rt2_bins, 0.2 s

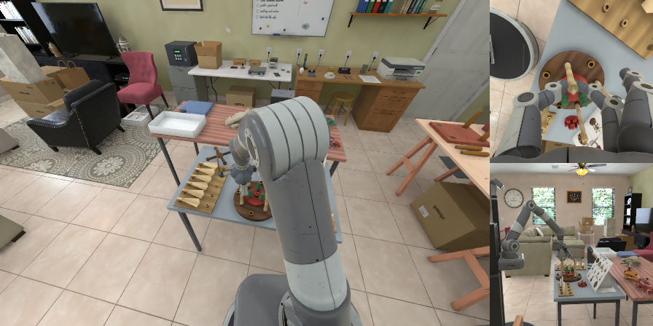R 549 184 177, 9 2 -100, 97 23 9, 12, tips 0 -17 174, 30 95 176, 0 18 177, -30 95 176. Base. Head 1 44. Camera 19 157 863, 72 1 -70, 2 -100 0

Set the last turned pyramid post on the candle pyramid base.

0 129 128 130 128 128 128 254 128 120 133 128 128 128 128 141 137 128 128 128 128 128 128 128 128
